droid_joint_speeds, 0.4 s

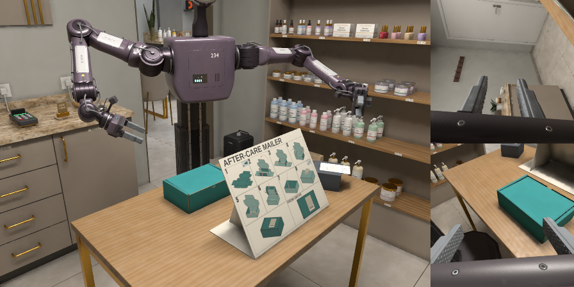R joints 44 124 -87 125 -19 58 31, 251 -318 1022, 21 86 -47, 97 -23 0, 110. L joints 94 98 -120 83 20 56 -4, 518 491 1108, 74 -67 -10, -7 7 -100, 40. Torso joints 775. Base. Camera 1498 -495 1454, -87 34 -36, 36 93 0

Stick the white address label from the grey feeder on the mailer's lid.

[-0.01, 0.00, 0.00, 0.00, 0.01, 0.00, 0.00, 0.00, -0.02, 0.00, 0.02, 0.00, 0.01, 0.00, 0.01, 0.64, -0.098, 0.000, 0.000, 0.000]
